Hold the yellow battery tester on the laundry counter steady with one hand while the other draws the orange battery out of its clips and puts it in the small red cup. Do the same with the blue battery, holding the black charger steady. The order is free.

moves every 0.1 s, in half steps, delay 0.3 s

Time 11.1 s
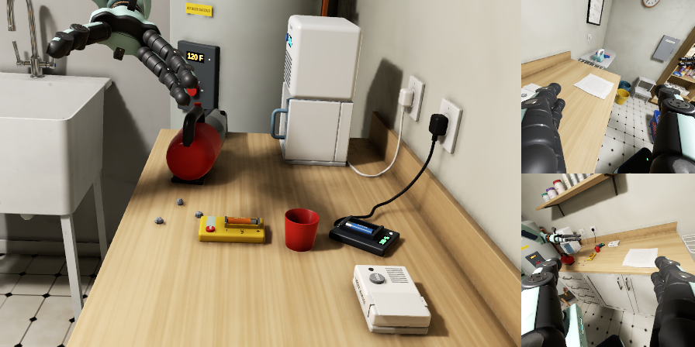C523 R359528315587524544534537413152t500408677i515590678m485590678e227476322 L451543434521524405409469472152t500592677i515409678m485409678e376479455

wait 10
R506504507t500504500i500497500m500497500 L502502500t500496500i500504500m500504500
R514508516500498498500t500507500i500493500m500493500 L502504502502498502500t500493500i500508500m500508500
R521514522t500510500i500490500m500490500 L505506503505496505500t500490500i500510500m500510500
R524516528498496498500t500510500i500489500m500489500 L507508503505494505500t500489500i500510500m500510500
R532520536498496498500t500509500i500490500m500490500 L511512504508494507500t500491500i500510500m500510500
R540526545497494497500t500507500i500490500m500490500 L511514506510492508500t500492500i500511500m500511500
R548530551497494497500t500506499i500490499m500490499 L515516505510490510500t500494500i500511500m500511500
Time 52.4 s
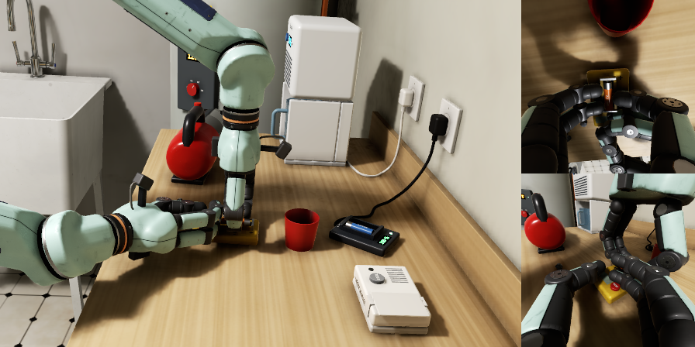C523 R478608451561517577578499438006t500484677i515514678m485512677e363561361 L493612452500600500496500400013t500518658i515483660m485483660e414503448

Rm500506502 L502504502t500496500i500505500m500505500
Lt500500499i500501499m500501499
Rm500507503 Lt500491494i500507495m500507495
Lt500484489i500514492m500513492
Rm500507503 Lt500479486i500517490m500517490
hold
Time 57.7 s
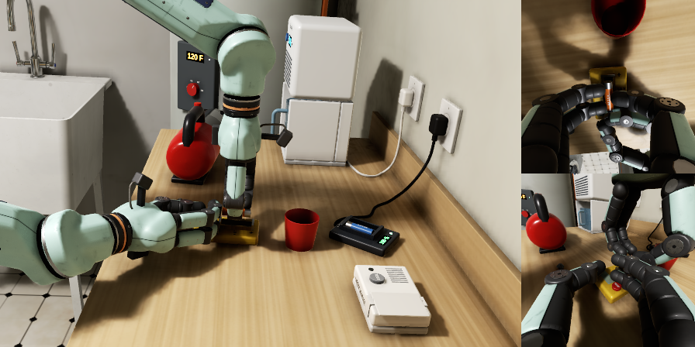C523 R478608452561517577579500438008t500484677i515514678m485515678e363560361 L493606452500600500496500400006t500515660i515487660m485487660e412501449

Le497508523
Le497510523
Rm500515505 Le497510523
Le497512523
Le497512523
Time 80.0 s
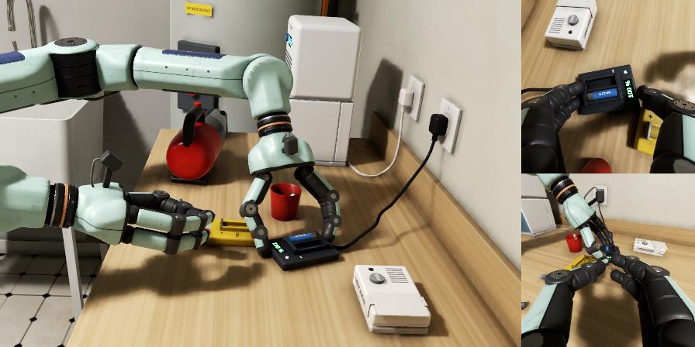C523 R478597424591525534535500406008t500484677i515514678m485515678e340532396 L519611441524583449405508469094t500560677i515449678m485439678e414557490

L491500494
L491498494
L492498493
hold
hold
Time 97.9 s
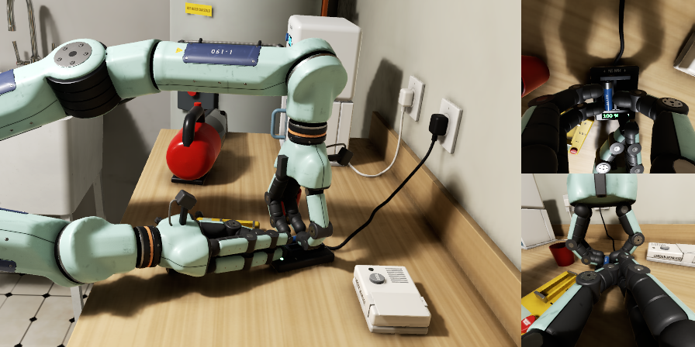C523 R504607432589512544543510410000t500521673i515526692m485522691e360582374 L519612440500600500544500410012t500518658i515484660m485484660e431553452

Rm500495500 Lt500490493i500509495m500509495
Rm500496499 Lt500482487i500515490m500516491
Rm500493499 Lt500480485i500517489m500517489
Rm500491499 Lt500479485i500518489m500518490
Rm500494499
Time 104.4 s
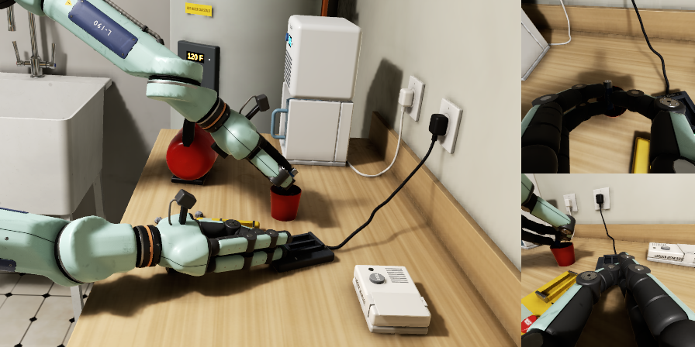C523 R504607432589512545544510411000t500521673i515527692m485523691e360582374 L514599475571567522529500404006t500515660i515487660m485487660e387516477

Rm500486498 Lt500493496i500505498m500504498
Rm500485497 Lt500501500i500499500m500499500
Rm500484497
Rm500487498 Lt500501500
Rm500494499 Lt500503500i500498500m500498500
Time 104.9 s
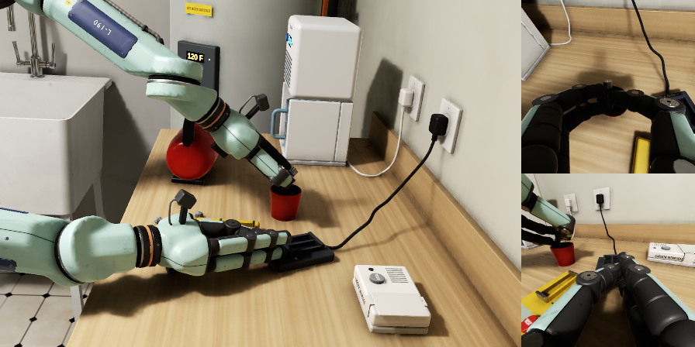C523 R504607432589512545544510411000t500521673i515527692m485523691e360582374 L514599475571567522529500404006t500515660i515487660m485487660e386516477

Rm500496500 Lt500505499i500495500m500495500
Rm500497500 Lt500506499i500493500m500493500
Rm500496499 Li500495500m500495500
Rm500494499 Li500497500
Rm500493499
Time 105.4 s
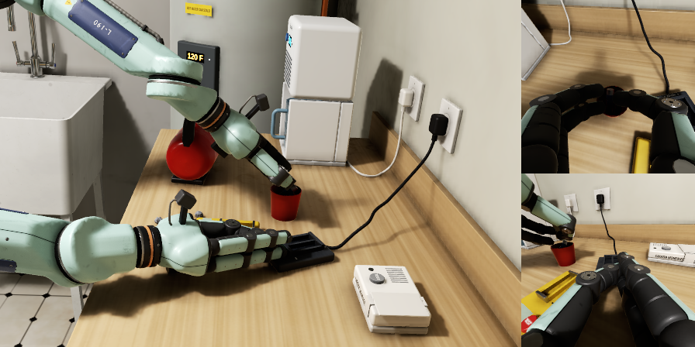C523 R504607432589512545544510411000t500521673i515526692m485524691e360582374 L514599475571567522529500404013t500519659i515484660m485484660e386516477

Rm500491499
Rm500490499
Rm500489498
Rm500488498
hold
Rm500494499
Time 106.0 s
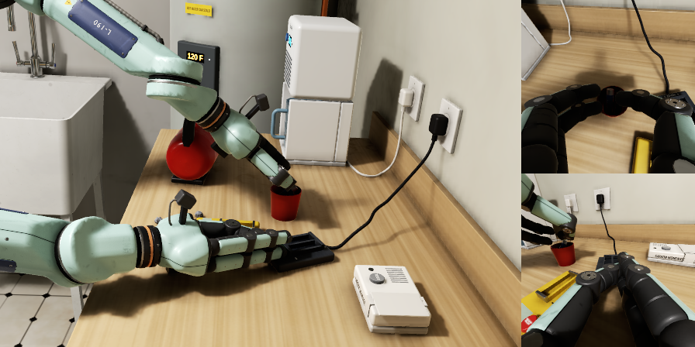C523 R504607432589512545544510411000t500521673i515526692m485523691e360582374 L514599475571567522529500404020t500522659i515480660m485480660e386516477

Rm500496500 Li500499500m500499500
L502498500500504502500t500504500i500495500m500495500
Rm500495499 L504492499500510502500t500508500i500492500m500492500
Rm500494499 L504484501500516502500t500511501i500490500m500489500
Rm500493499 L502482500503522503500t500511501i500489501m500488501e481502516
Rm500492499 L503482493503526503500t500511506i500488506m500488506
Rm500490499 L504486489503528505500t500511511i500492509m500493509
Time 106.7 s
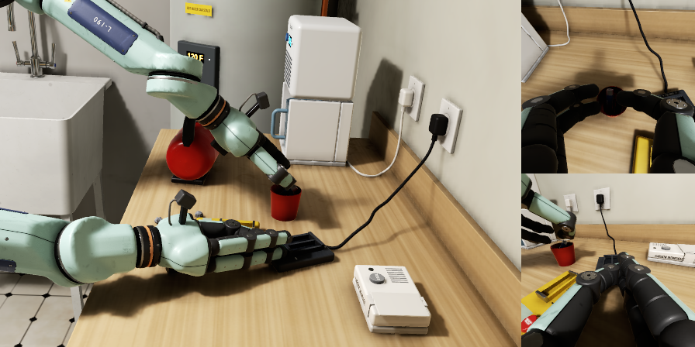C523 R504607432589512545544510411000t500521673i515527692m485524691e360582374 L514598475572567520526501403027t500526659i515476660m485476660e386515477

Rm500488498 L503490487503530505500t500512515i500490514m500490514
Rm500485498 L503496483503532503500t500511512
Rm500484497 L503500483505530503500t500511507i500487509m500487509
Rm500483496 L504500479505530505500t500511502i500487504m500487504
Rm500482496 L503502477503532505500t500511500i500486502m500486502
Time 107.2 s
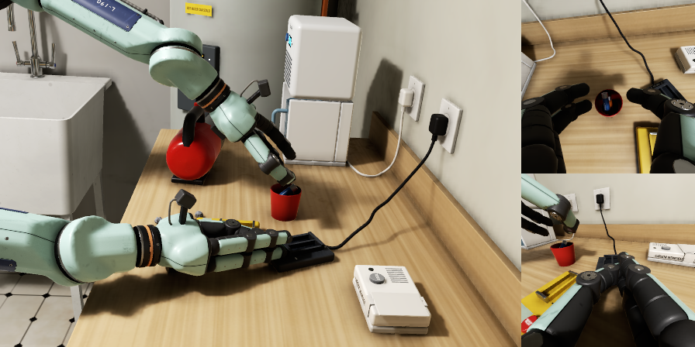C523 R504607432589512545544510411000t500521673i515527692m485524691e360582374 L514593472572569505502504400061t500543670i515460670m485460670e381518484

Rm500485497 L503504477503532503500t500511499i500487500m500487500
Rm500492499 L504504479503530503500t500511500i500488500m500488500
Rm500496500 L503504477503530505500t500510500i500489500m500489500
Rm500494499 L503504477505530505500e519544521
Rm500490499 L503504477505530505500
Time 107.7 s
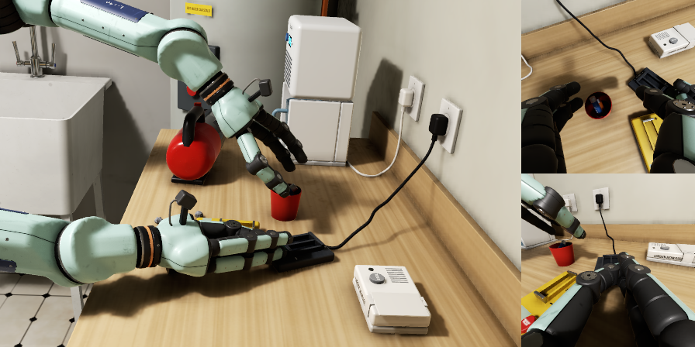C523 R504607432589512544543510410000t500521673i515527692m485522691e360582374 L514592466568572487474507404097t500561677i515442678m485441678e381529494

Rm500488498 L503504477503530505500
Rm500487497 L503504477503530505500
Rm500486497 L505506476503530503500
Rm500485497 L505506476503530503500
Rm500488498 L504510479505530505500
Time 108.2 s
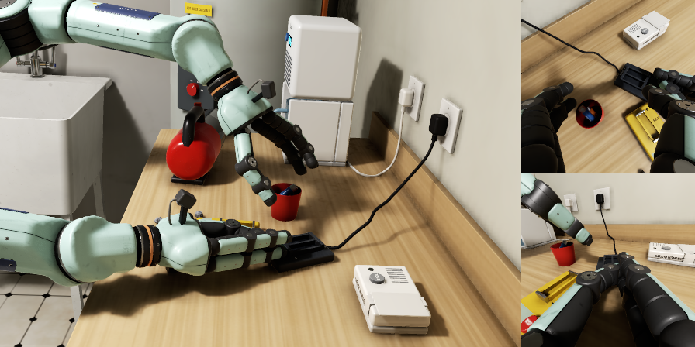C523 R504607432589512545544510411000t500521673i515527692m485523691e360582374 L514592459559575472448509415117t500570677i515431678m485431678e386540498

Rm500483497 L504512479505530505500
Rm500485497 L504516481503530505500
Rm500486497 L504518481503530505500
Rm500487498 L504522483505530505500
L504526483505530505500
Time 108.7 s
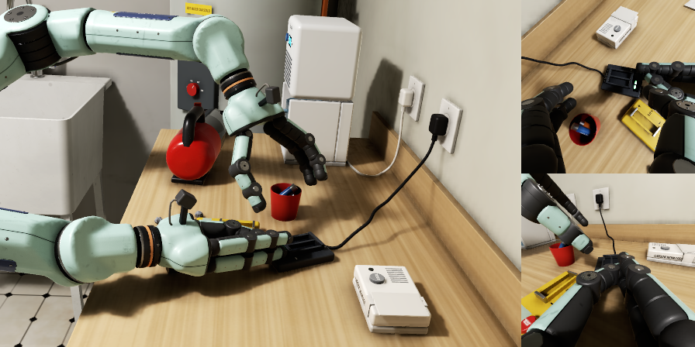C523 R504607432589512544543510410000t500522672i515527692m485522691e360582374 L514594452547579460426510433117t500571677i515431678m485431678e394546497

Rm500492499 L505528487503528503500
Rm500489498 L506528489503524503500e533526483
Rm500488498 L504524491503516503500
Rm500486497 L505516493502510502500
Rm500485497 L504510499502506502500
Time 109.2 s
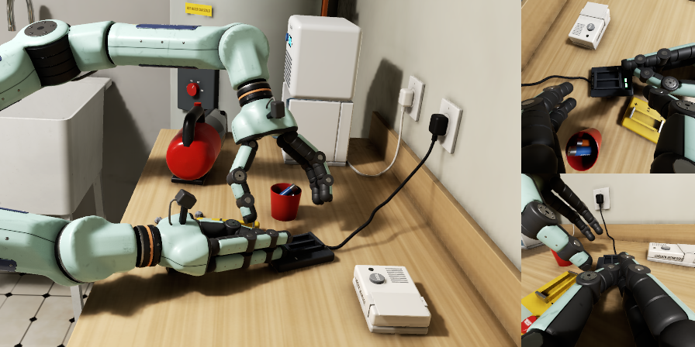C523 R504607432589512545544510411000t500521673i515527692m485523691e360582374 L513599447531582451410508456117t500571677i515431678m485431678e404552492

Rm500483497
Rm500484497
Rm500483497 L502502502
Rm500490499
Rm500493499
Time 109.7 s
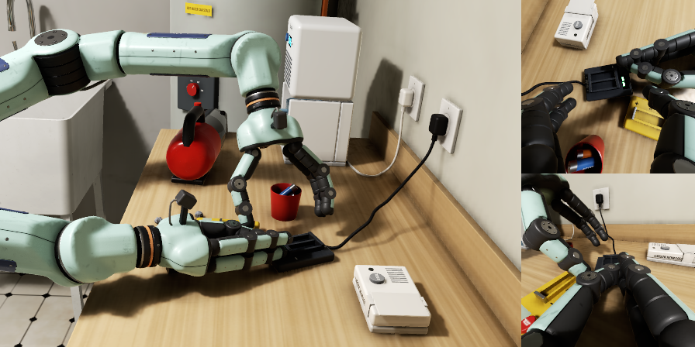C523 R504607432589512544543510411000t500522673i515527692m485522691e360582374 L514603446525583450406507465117t500571677i515431678m485431678e409554489

Rm500493499 L504504499
Rm500492499 L505510497
Rm500490499 L509518492
Rm500489498 L510526488
Rm500488498 L511530483
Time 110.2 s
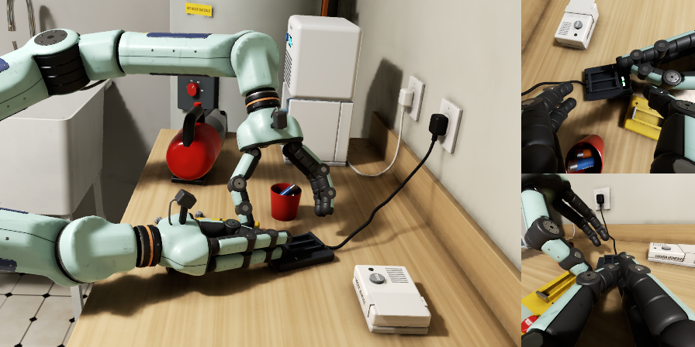C523 R504607432589512545544510411000t500521673i515527692m485524691e360582374 L514603446525583450407507465117t500571677i515431678m485431678e409554489

Rm500487497 L511530483
Rm500485497 L511526485500502500500
Rm500484497 L510520490
Rm500490498 L509516494
Rm500494499 L505510497
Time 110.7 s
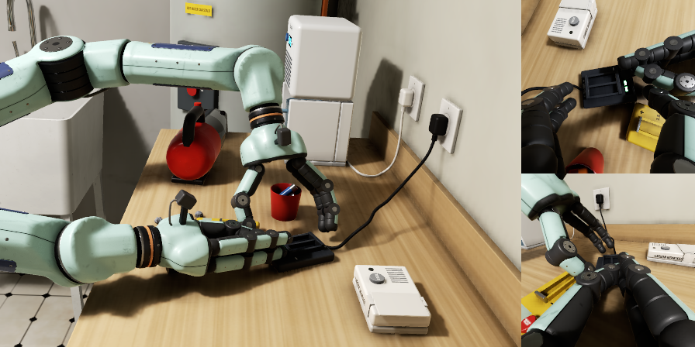C523 R504607432589512545544510411000t500522672i515527692m485522691e360582374 L515609442525583450406507465117t500571677i515431678m485431678e411557488

hold
Rm500496500
Rm500494499
Rm500493499 Lt500496500i500501500m500501500
Rm500491499 Lt500492500i500505500m500505500
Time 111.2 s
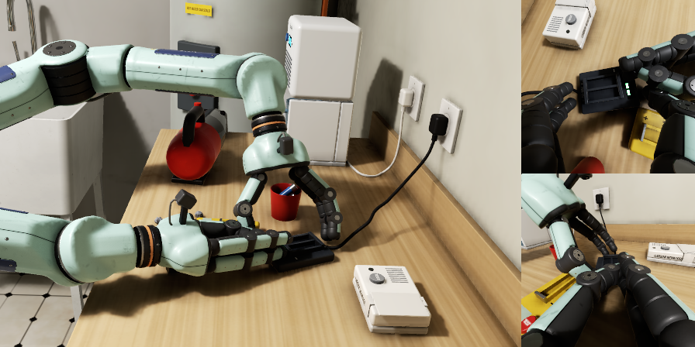C523 R504607432589512544543510410000t500522672i515527692m485523691e360582374 L516611441525583450406507466117t500571677i515431678m485431678e412559488

Rm500490499 L502504502t500489500i500508500m500508500
Rm500488498 Lt500490500i500511500m500511500
Rm500485498 Lt500497500i500512500m500511500
Rm500484497 Lt500504500i500499500m500499500
Lt500498501i500500501m500502501
Rm500484497 Lt500491501i500503501m500506501
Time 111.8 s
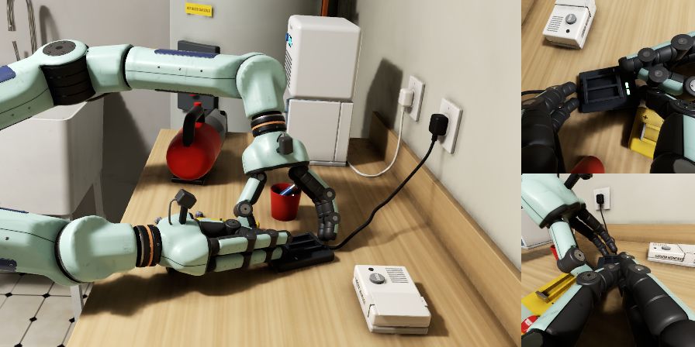C523 R504607432589512545544510411000t500521673i515527692m485524691e360582374 L516611441525583450406507466102t500562677i515438678m485438678e412559488

Rm500483496 Lt500484500i500511500m500513500
Rm500493499 Lt500485499i500511499m500513499
Rm500496500 Lt500485499i500509499m500515499
Rm500497500 Lt500485499m500516499
Rm500495499
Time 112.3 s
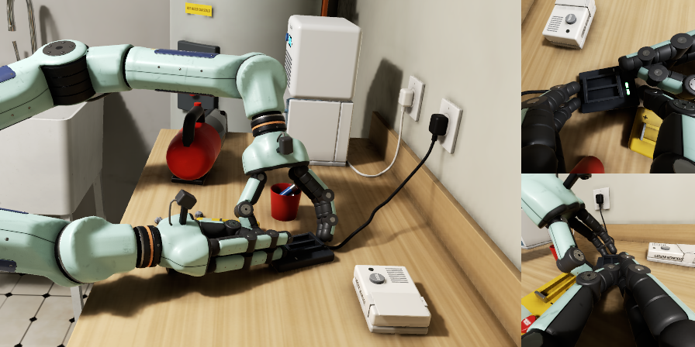C523 R504607432589512545544510411000t500522672i515527692m485522691e360582374 L516611441524583450406507466097t500561677i515445679m485439679e412559488

R495536495m500493499
R495526495m500491499
R493514497m500495499
R493502495m500495499
R492490493m500495499
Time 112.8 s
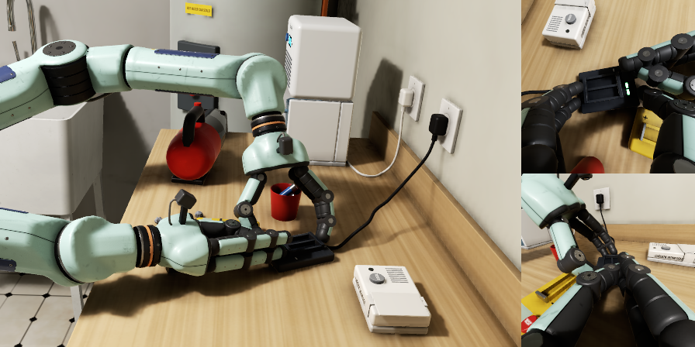C523 R504607432589512545544510411000t500522672i515527692m485523691e360582374 L516611441524583450406507466094t500561677i515449678m485440678e412559488

R492478491499500506500m500495499 L502502502500498500500
R481466486497500507500 L502502500500496500500
R468464476496500509500 L502502500500492500500
R456466468494500511500 L504502499500488500500
R449472462493500516500 L508502500500484500500e493502508
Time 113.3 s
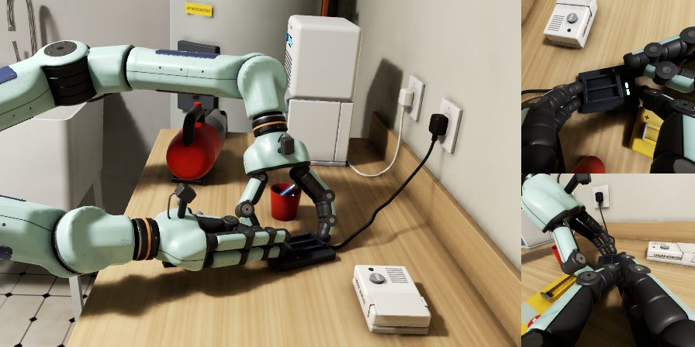C523 R503605431588516545543512411000t500522672i515527692m485525691e359574374 L517611441525583450406507466094t500561676i515449678m485440678e412559488

R442472457493500516500e467388462 L512502499500478500500
R437470452492500518500e464392448 L515502501500472500500
R434468451490500519500e464400436 L517500503500468500500
R434468449490498519500e465410422 L519502504500464500500
R437472454492498518500e471426412 L520502506500462500500
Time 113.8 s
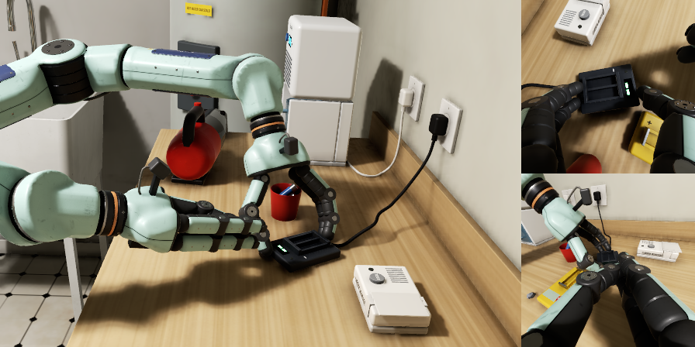C523 R491596422586527543542512410000t500522672i515527692m485525691e351545371 L519611441531583454412507454094t500561676i515449678m485440678e410558489

R446474456491500516500 L518500506500464500500
R458480468493500514500 L519502504500464500500
R471486478496498509500 L519502502500464500500
R485492485497498507500 L519500504500462500500
L518500506500462500500
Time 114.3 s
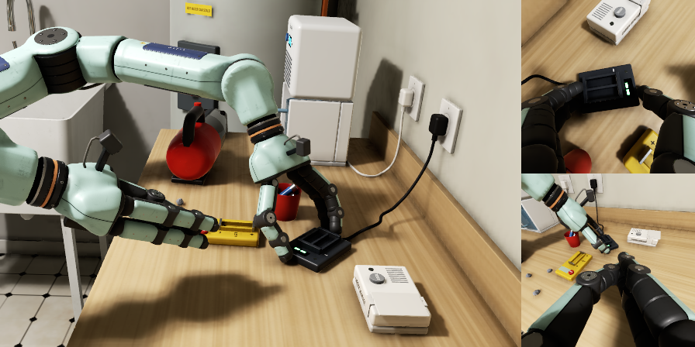C523 R474589409581543540540511409000t500522672i515527692m485525691e342523354 L524611443544583466431507428094t500561676i515449678m485440678e408553489

R500500500 L517502504500464500500e508478478
R498502502500500500500 L517502503500464500500e511482475
L517502504500462500500
L517502504500462500500
L517502503500464500500
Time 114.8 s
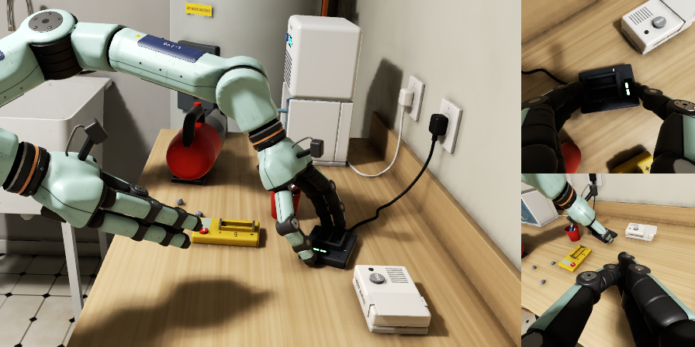C523 R470587406578548540540511409000t500522672i515527692m485525691e341521343 L529611444553583482459507409094t500561676i515449678m485440678e409545484

L517502504500464500500
L517502504500462500500
L517502504500462500500
L517502503500462500500e529504461
L517502503500462500500
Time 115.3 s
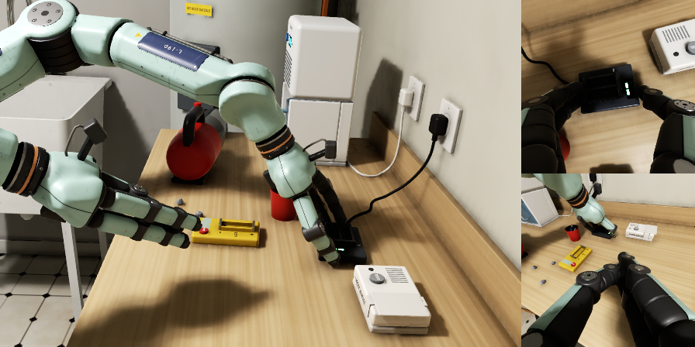C523 R470587407579547540540511409000t500522672i515527692m485525691e341521344 L534611446556583501491507401094t500561676i515449678m485440678e413540475

L517502503500464500500
L517502503500464500500
L517502503500462500500
L517502503500462500500
L517502503500464500500
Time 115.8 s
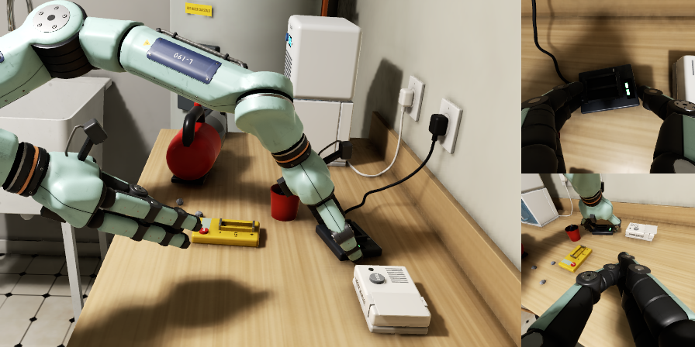C523 R470587407579547540540511409000t500522672i515527692m485525691e341521344 L538611447552583519525507403094t500561676i515449678m485440678e420540464

L517502503500464500500
L517502503500464500500
L517502503500464500500
L515502503500468500500
L513502503500474500500
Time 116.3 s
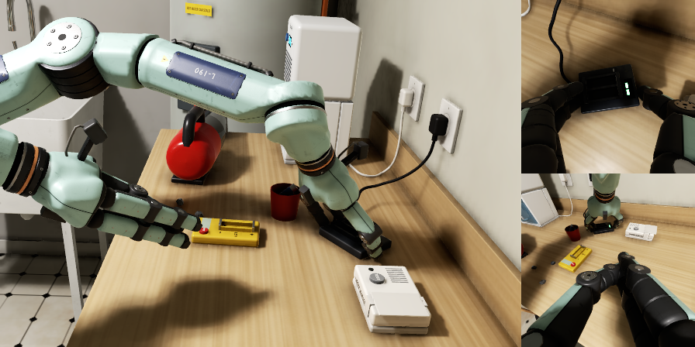C523 R470587407579547540540511409000t500522672i515527692m485525691e341521344 L543611449543583536555507417094t500561676i515449678m485440678e429545451

L509502502502480500500
L506502501502486500500
L504502501500492500500
L502502502500496500500
hold
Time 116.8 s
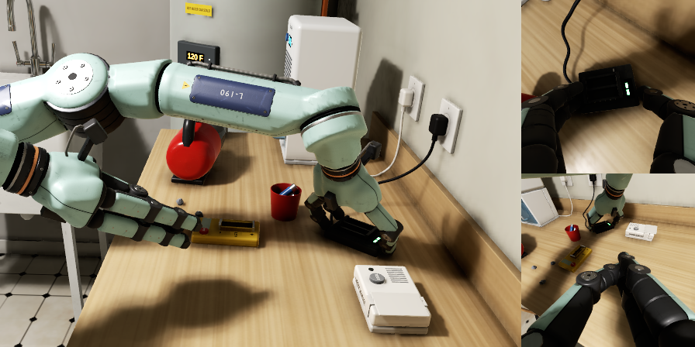C523 R470587407579547540540511409000t500522672i515527692m485525691e341521344 L546611450532583546575507434094t500561676i515449678m485440678e437556435

hold
Lt500489500i500504500m500511500
Lt500497500i500501500m500503500
Lt500501500i500499500m500499500
hold
Lt500501500i500499500m500499500
Lt500501500i500499500
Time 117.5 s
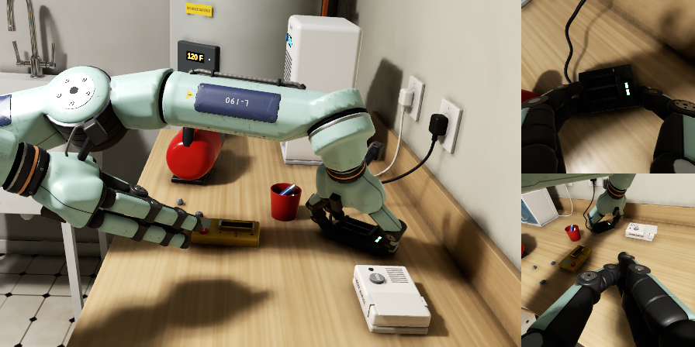C523 R470587407579547540540511409000t500522672i515527692m485525691e341521343 L547611450530583547578507437095t500561676i515448678m485439678e438558431

Lt500503500i500496500m500497500
Lt500507500i500490500m500493500
Lt500507500i500486500m500492500
Lt500504500i500489500m500495500
Lm500499500
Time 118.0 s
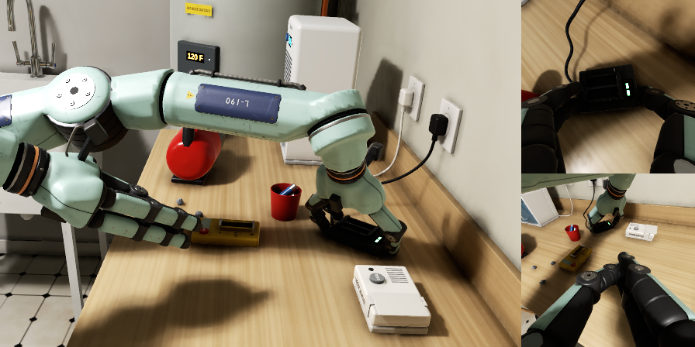C523 R470587407578547540540511409000t500522672i515527692m485525691e341521343 L547612450530583547577507437101t500564676i515445678m485436678e438558431

Lt500499500m500502500
hold
Lm500502500
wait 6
L498498498
L495490495
L494480489
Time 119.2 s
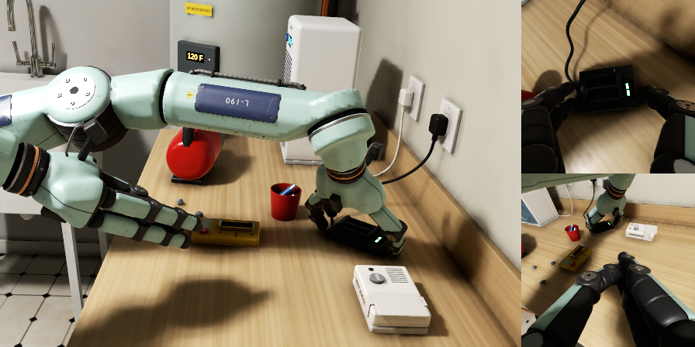C523 R470587407578547540540511409000t500522672i515527692m485525691e341521343 L547612450530583547577507437113t500569676i515433678m485432678e438558431

L490472484
L486468484
L480456494500504500500
L475448509498508500500e475450544
L472446533496512501500
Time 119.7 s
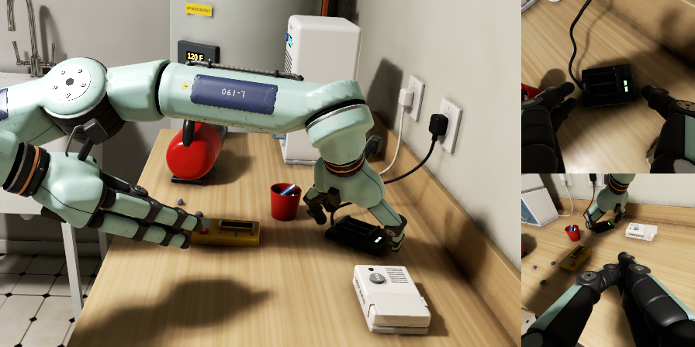C523 R470587406578547540540511409000t500522672i515527692m485525691e341521343 L545607447530583547577507437113t500569676i515433678m485432678e437555431

L470454551495518503500
L461464557495524503500e441432580
L452474555495530503500e430428583
L447486548493532504500e423430572
L446496544493532504500e422434558
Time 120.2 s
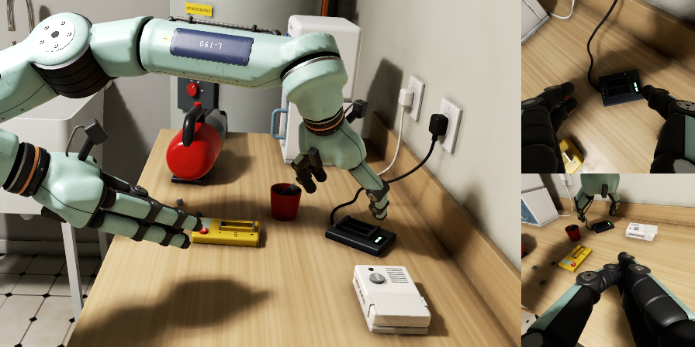C523 R470587407578548540540511409000t500522672i515527692m485525691e341521344 L538595455534584542570507429113t500569676i515433678m485432678e429542444

L444500543493534504500e423438543
L443500541493534504500e427446532
L447510540491532504500e438462534
L455524536493532504500
L473542526495524503500
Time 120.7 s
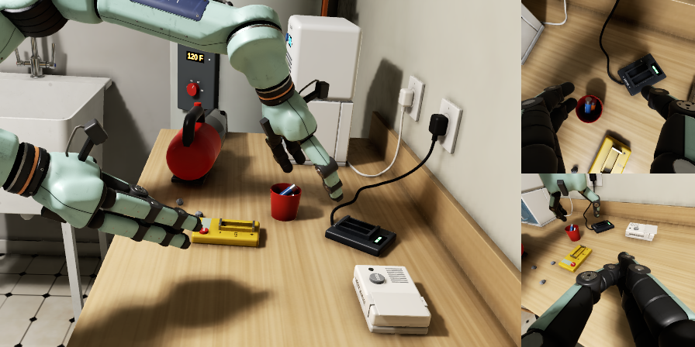C523 R470587407578548540540511409000t500522672i515527692m485525691e341521344 L524593467543587525545504411113t500569676i515433678m485432678e409523461

L488550511497516503500
L498544500497508503500
L500530500498504500500
hold
L500504500
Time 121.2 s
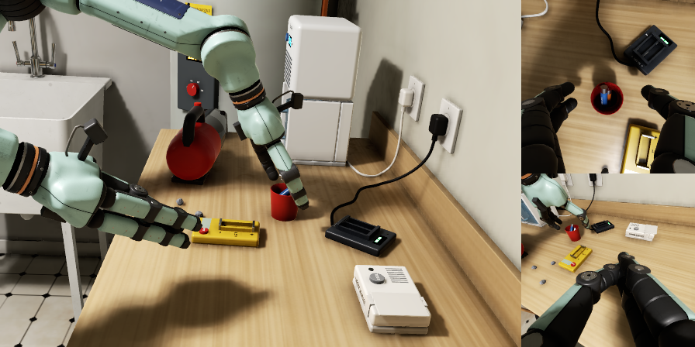C523 R470587407578548540540511409000t500522672i515527692m485525691e341521344 L516602472544589511524501403113t500569676i515433678m485432678e399519469

hold
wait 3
L498498500
L496496499
hold
hold
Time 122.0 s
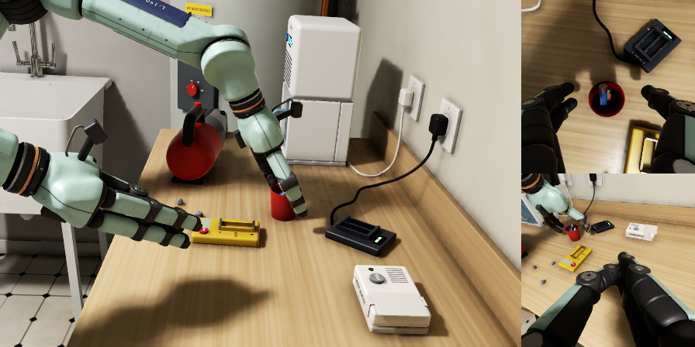C523 R470587407578547540540511409000t500522672i515527692m485525691e341521344 L516605473545589510523500403113t500569676i515433678m485432678e399520470

hold
L500502500t500497500i500503500m500504500
Lt500494500i500506500m500508500
L500504500t500491500i500510500m500511500
L498508500t500490500i500511500m500512500
L498510500t500492500i500512500m500512500
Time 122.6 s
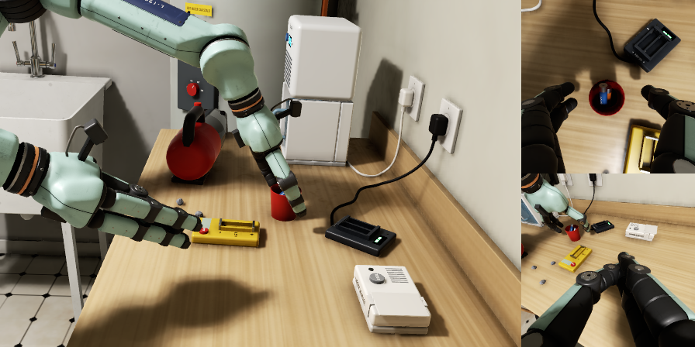C523 R470587407578547540540511409000t500522672i515527692m485525691e341521344 L516604473545589510523500403111t500567676i515434678m485434678e399520470

L498510500t500494500i500512500m500511499
L498510500t500495500i500512495m500511494
L498510500t500494500i500512489m500512489
L500510502t500492499i500511485m500511485
L500508500t500491494i500510487m500510488
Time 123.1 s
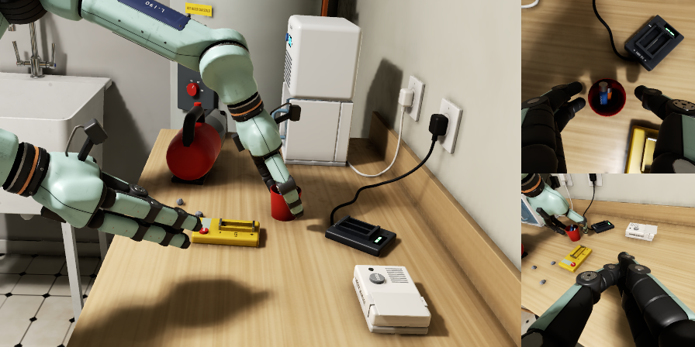C523 R470587407578547540540511409000t500522672i515527692m485525691e341521344 L515606473544589510523500403085t500556676i515449678m485450677e399520470

L500506500t500489489i500510492m500510493
Lt500489485i500504496m500504497
Lt500489487i500503498m500503499
Lt500494498
Lt500501507i500505499m500504499
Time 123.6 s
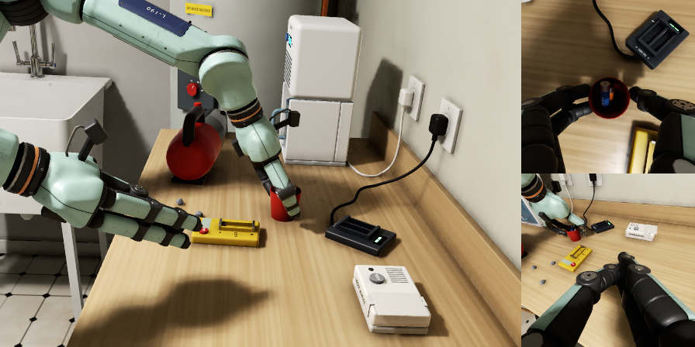C523 R470587407578547540540511409000t500522672i515527692m485525691e341521344 L515609473544589510523500403055t500544671i515467662m485467661e400521471

Lt500500508i500507498m500507498
Lt500498504
Lt500494499i500506498m500507498
Lt500491493i500505500
hold
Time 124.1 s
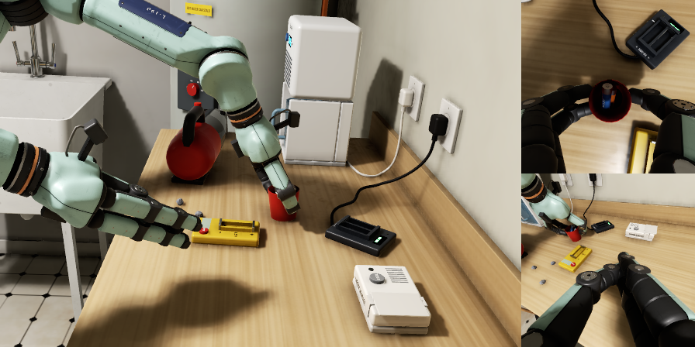C523 R470587407578547540540511409000t500522672i515527692m485525691e341521344 L515609473545589510523500403049t500541668i515470660m485470660e400521471

L498500500m500505499
Li500505499
L500498498
L501494494
L502488489
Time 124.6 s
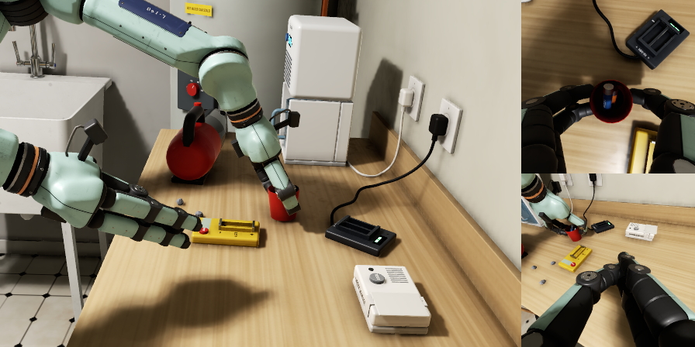C523 R470587407578547540540511409000t500522672i515527692m485525691e341521344 L515609473545589510523500403047t500541665i515471660m485472660e399521471

L502484479
L504484469
L505490456e508500490
L509494447
L510498443
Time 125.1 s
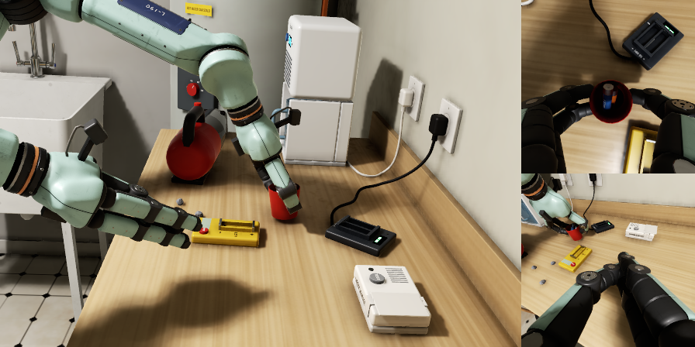C523 R470587407578547540540511409000t500522672i515527692m485525691e341521344 L516607470545589510523500403047t500541665i515471660m485471660e400520469

L510500441
L506502443
L506504452
L506508462t500493498i500506498m500507498
L504510472
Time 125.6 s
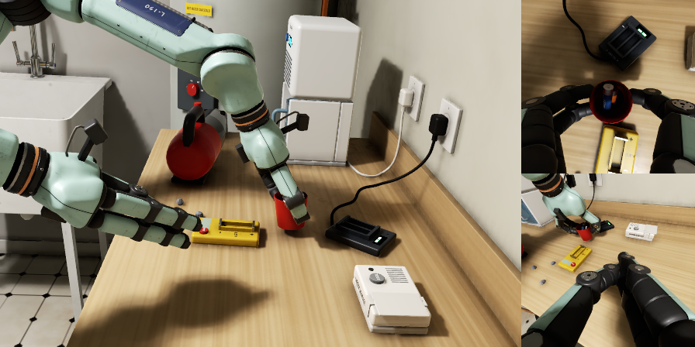C523 R470587407579547540540511409000t500522672i515527692m485525691e341521344 L518606457545589510523500403047t500541665i515471660m485471660e403520465

L501512484
L500508490
L501504496
hold
hold
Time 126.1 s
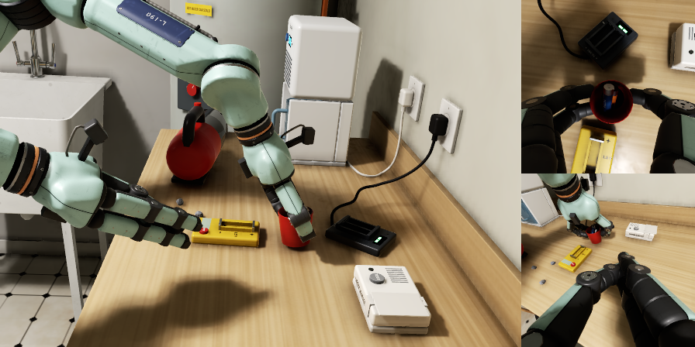C523 R470587407578547540540511409000t500522672i515527692m485525691e341521344 L519609448544589511523500403047t500541665i515472660m485472660e406521462

hold
L500500500t500496498i500503499m500503499
Lt500499500i500501500m500501500
Lt500501501i500499500m500499500
L498500498t500501502
Li500498500m500499500
Lt500501502m500498500
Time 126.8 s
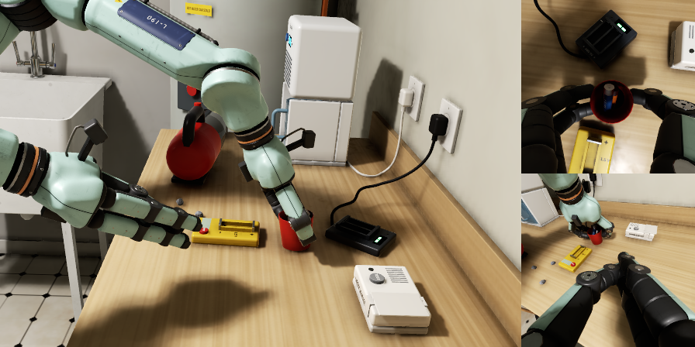C523 R470587407578547540540511409000t500522672i515527692m485525691e341521344 L520609447545589510523500403048t500542665i515472660m485472660e406521462

Lt500506507i500495500m500494500
Lt500506508i500488510m500488510
Lt500507508i500487514m500487514
L500498500t500506504i500487515m500487515
L498488500t500507502i500492508m500492508
